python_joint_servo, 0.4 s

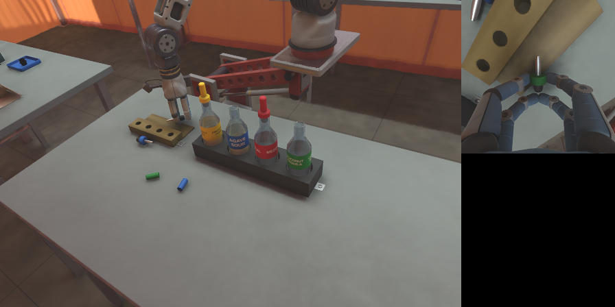R joints 107 40 102 0 38 114, 129 -541 28, 0 0 -100, -75 66 0, 21, tips 18 -18 147, 18 19 147, -18 6 142, -18 -6 142. Torso joints 372. Base. Camera 826 -1050 582, -53 53 -66, 77 62 -13
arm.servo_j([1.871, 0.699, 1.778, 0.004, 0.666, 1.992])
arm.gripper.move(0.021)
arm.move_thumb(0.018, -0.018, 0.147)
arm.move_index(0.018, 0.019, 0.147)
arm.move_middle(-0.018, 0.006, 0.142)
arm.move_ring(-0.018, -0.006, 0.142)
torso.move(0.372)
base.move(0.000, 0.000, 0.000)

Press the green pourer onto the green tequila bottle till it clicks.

arm.servo_j([1.871, 0.683, 1.777, 0.003, 0.683, 1.992])
arm.gripper.move(0.007)
arm.move_thumb(0.018, -0.003, 0.141)
arm.move_index(0.018, -0.002, 0.138)
arm.move_middle(-0.018, -0.002, 0.138)
arm.move_ring(-0.018, 0.002, 0.139)
